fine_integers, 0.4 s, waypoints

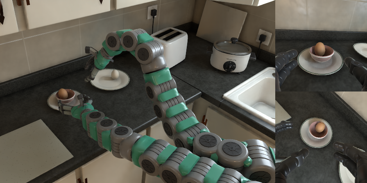R 883 -374 183, 60 4 -80, 39 -89 24, 49, tips 0 -34 145, 12 32 146, -12 33 146. L 916 -288 78, 83 -53 -17, -54 -84 0, 95, tips 0 57 145, 12 -55 146, -12 -56 147. Camera 280 512 837, 31 -76 -57, -91 -41 5
88281,-37364,18307,27937,7001,9492,4906,0,-3383,14533,1152,3209,14623,-1151,3257,14646,91573,-28828,7796,20703,-6003,17485,9537,0,5665,14530,1151,-5542,14645,-1152,-5623,14653

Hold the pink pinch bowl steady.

88247,-37325,18373,27922,7000,9463,4918,0,-3407,14537,1152,3231,14624,-1152,3279,14645,88850,-27028,11197,20786,-6067,17446,9578,0,5756,14525,1152,-5577,14641,-1151,-5606,14630
